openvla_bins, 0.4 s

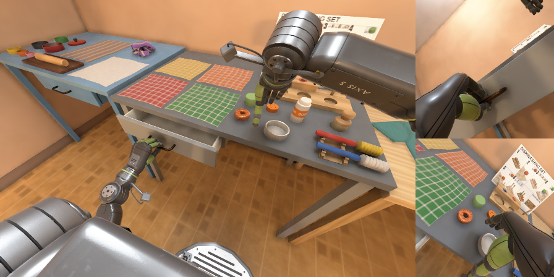R 151 -84 445, 0 69 73, 37 -68 64, 96, tips 15 -12 123, 21 106 124, 4 106 125, -13 107 122, -28 104 102. L -192 31 615, 38 -29 88, -18 91 38, 0, tips 15 -43 124, 21 -50 124, 5 -47 122, -13 -48 121, -29 -57 110. Base. Head 22 47. Camera 1226, 0 -68 -73

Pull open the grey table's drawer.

128 128 128 128 128 128 255 128 128 128 128 128 128 128 128 128 128 128 128 128 128 128 125 133 123 128 128 128 0 128 128 128 128 128 128 128 128 128 128 128 128 128 128 128 128 128 128 128 128
